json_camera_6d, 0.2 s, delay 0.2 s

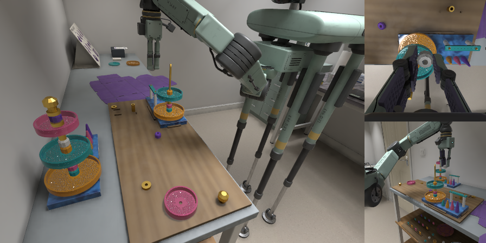R -116 -223 707, -8 84 53, -38 -52 77, 23. Base. Camera 450, 7 -84 -53
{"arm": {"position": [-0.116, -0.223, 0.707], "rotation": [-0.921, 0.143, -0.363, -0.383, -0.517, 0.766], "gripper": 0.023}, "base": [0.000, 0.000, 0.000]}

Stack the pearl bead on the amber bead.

{"arm": {"position": [-0.050, -0.254, 0.689], "rotation": [-0.921, 0.148, -0.361, -0.384, -0.514, 0.767], "gripper": 0.012}, "base": [0.000, 0.000, 0.000]}
